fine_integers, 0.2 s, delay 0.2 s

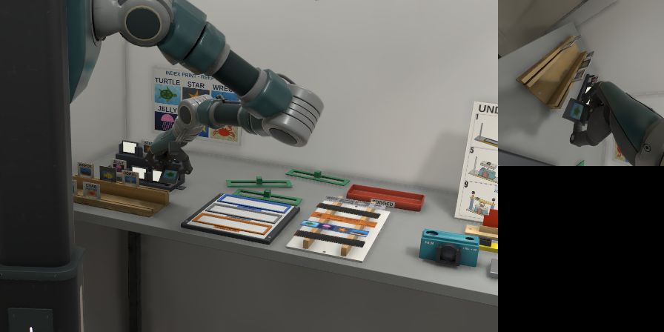R 491 -176 75, 39 -17 -90, 39 92 -1, 27, tips 16 18 107, 16 76 108, 6 45 63, -10 43 56, -22 41 51. Base. Camera -1188 -323 651, 95 -2 -31, -1 -100 4
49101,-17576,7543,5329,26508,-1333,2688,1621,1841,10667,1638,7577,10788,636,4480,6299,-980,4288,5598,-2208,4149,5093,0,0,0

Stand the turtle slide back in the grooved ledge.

47871,-15301,7991,4793,23632,-1914,1149,1607,2209,10562,1713,7053,10647,633,4479,6361,-1025,4290,5634,-2156,4152,5183,-2,-3,-1
